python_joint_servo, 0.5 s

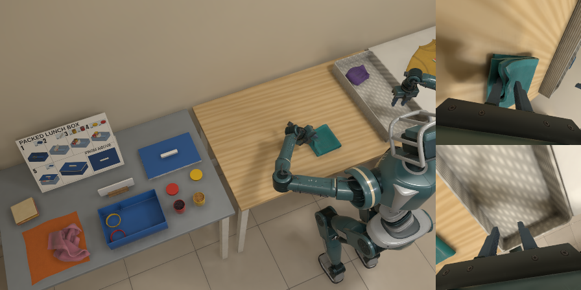R joints 121 61 -111 109 -75 92 -117, 422 -294 959, 0 0 -100, -30 -95 0, 40. L joints 73 57 -84 99 -61 56 -153, 463 151 833, 1 -70 -71, 0 -71 70, 25. Torso joints 299. Base. Camera -412 1029 2601, 49 -19 -85, -38 -93 -1
right.servo_j([2.107, 1.068, -1.934, 1.898, -1.304, 1.599, -2.044])
right.gripper.move(0.040)
left.servo_j([1.271, 1.003, -1.472, 1.723, -1.072, 0.980, -2.669])
left.gripper.move(0.025)
torso.move(0.299)
base.move(0.000, 0.000, 0.000)

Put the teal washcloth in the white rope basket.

right.servo_j([2.053, 0.798, -1.892, 1.937, -1.253, 1.488, -1.945])
right.gripper.move(0.061)
left.servo_j([1.356, 1.017, -1.486, 1.743, -1.129, 1.070, -2.578])
left.gripper.move(0.033)
